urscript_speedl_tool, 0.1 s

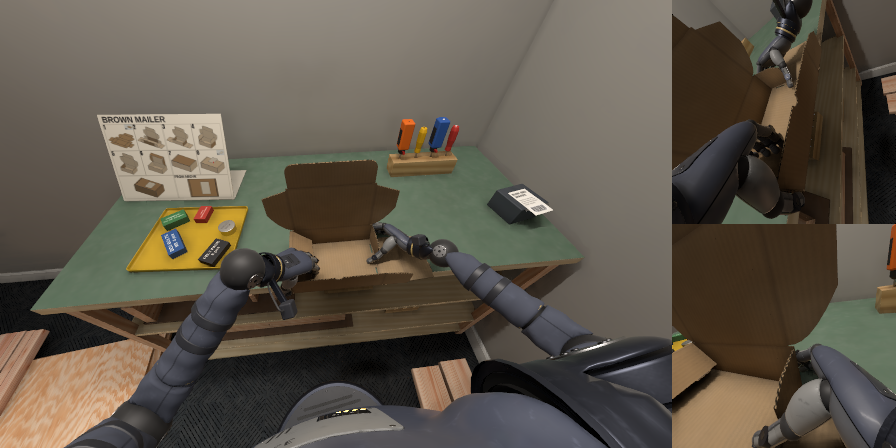R 99 575 422, -80 61 -2, -16 -18 97, 96, tips 22 -10 123, 20 106 124, 4 106 126, -12 107 122, -28 104 102. L -91 542 274, -8 100 6, -71 -1 -70, 64, tips 15 -8 124, 21 -86 125, 4 -86 125, -12 -89 121, -28 -89 109. Base. Head -13 49. Camera 1475, 0 75 66, 100 0 0

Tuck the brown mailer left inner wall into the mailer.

speedl(in_tool([0.000, 0.000, 0.000, 0.00, 0.00, 0.00]), a=5) # right
rq_move(0) # right
set_thumb([-0.022, 0.006, 0.003]) # right
set_index([0.000, 0.000, 0.000]) # right
set_middle([0.000, 0.000, 0.000]) # right
set_ring([0.000, 0.000, 0.000]) # right
set_little([0.000, 0.000, 0.000]) # right
speedl(in_tool([0.000, 0.000, 0.000, 0.00, 0.00, 0.00]), a=5) # left
rq_move(68) # left
set_thumb([0.000, 0.000, 0.000]) # left
set_index([0.000, 0.000, 0.000]) # left
set_middle([0.000, 0.000, 0.000]) # left
set_ring([0.000, 0.000, 0.000]) # left
set_little([0.000, 0.000, 0.000]) # left
set_base([0.000, 0.000, 0.00])
set_head([0.00, 0.00])
